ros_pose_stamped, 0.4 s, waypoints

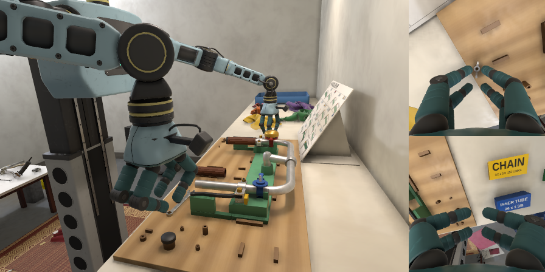R 391 -375 163, -1 0 -100, -27 -96 0, 15, tips 19 -15 109, 19 16 109, -19 15 109, -19 -15 109. L 496 509 56, 0 0 -100, -46 -89 0, 14, tips 19 15 131, 19 -15 131, -19 -15 131, -19 15 131. Base. Camera 564 -675 364, -30 92 -26, 95 30 -6
right_pose: {position: {x: 0.3913, y: -0.3753, z: 0.1626}, orientation: {x: 0.991, y: -0.137, z: -0.003, w: 0.000}}
right_gripper: {position: 0.0148}
right_thumb: {thumb_x: 0.0186, thumb_y: -0.0154, thumb_z: 0.1088}
right_index: {index_x: 0.0186, index_y: 0.0157, index_z: 0.1086}
right_middle: {middle_x: -0.0186, middle_y: 0.0150, middle_z: 0.1089}
right_ring: {ring_x: -0.0186, ring_y: -0.0152, ring_z: 0.1088}
left_pose: {position: {x: 0.4960, y: 0.5088, z: 0.0556}, orientation: {x: 0.972, y: -0.235, z: -0.002, w: 0.001}}
left_gripper: {position: 0.0140}
left_thumb: {thumb_x: 0.0186, thumb_y: 0.0151, thumb_z: 0.1314}
left_index: {index_x: 0.0186, index_y: -0.0151, index_z: 0.1312}
left_middle: {middle_x: -0.0186, middle_y: -0.0153, middle_z: 0.1312}
left_ring: {ring_x: -0.0186, ring_y: 0.0150, ring_z: 0.1313}
base: {forward: 0.0000, left: 0.0000, turn_left: 0.000}

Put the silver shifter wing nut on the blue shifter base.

right_pose: {position: {x: 0.3913, y: -0.3744, z: 0.1627}, orientation: {x: 0.991, y: -0.137, z: -0.003, w: 0.000}}
right_gripper: {position: 0.0152}
right_thumb: {thumb_x: 0.0185, thumb_y: -0.0156, thumb_z: 0.1089}
right_index: {index_x: 0.0186, index_y: 0.0159, index_z: 0.1085}
right_middle: {middle_x: -0.0186, middle_y: 0.0142, middle_z: 0.1084}
right_ring: {ring_x: -0.0186, ring_y: -0.0156, ring_z: 0.1088}
left_pose: {position: {x: 0.5025, y: 0.5051, z: 0.0323}, orientation: {x: 0.962, y: -0.273, z: 0.002, w: 0.001}}
left_gripper: {position: 0.0145}
left_thumb: {thumb_x: 0.0186, thumb_y: 0.0151, thumb_z: 0.1315}
left_index: {index_x: 0.0186, index_y: -0.0150, index_z: 0.1312}
left_middle: {middle_x: -0.0186, middle_y: -0.0154, middle_z: 0.1312}
left_ring: {ring_x: -0.0186, ring_y: 0.0151, ring_z: 0.1312}
base: {forward: 0.0000, left: 0.0002, turn_left: 0.000}
